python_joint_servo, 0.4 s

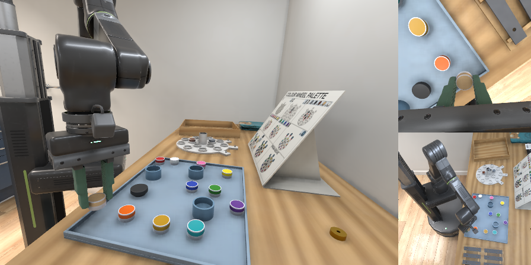R joints 72 38 82 0 60 -10, 155 -512 56, 0 0 -100, -89 -46 0, 29. Torso joints 355. Camera 227 -847 249, 32 92 -22, 95 -32 5
arm.servo_j([1.261, 0.667, 1.427, 0.001, 1.041, -0.170])
arm.gripper.move(0.029)
torso.move(0.355)

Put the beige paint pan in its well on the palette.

arm.servo_j([1.135, 0.567, 1.549, -0.001, 1.020, 0.035])
arm.gripper.move(0.000)
